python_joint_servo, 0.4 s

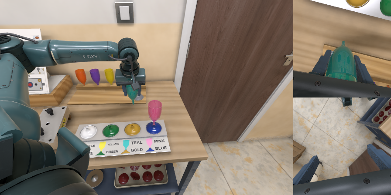R joints -23 134 51 102 -47 97 -137, 378 -247 333, 0 0 -100, 0 100 0, 110. L joints 116 70 -114 114 -97 85 -98, 444 362 119, 20 17 -96, -62 78 0, 49. Torso joints 360. Base. Head 35 38. Camera 100 49 451, 65 45 -61, 57 -82 0
right.servo_j([-0.410, 2.346, 0.895, 1.775, -0.812, 1.697, -2.387])
right.gripper.move(0.110)
left.servo_j([2.031, 1.214, -1.998, 1.985, -1.689, 1.477, -1.716])
left.gripper.move(0.049)
torso.move(0.360)
base.move(0.000, 0.000, 0.000)
head.move(0.603, 0.662)

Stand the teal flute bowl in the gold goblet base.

left.servo_j([2.036, 1.266, -1.964, 2.290, -1.690, 1.554, -1.463])
left.gripper.move(0.047)
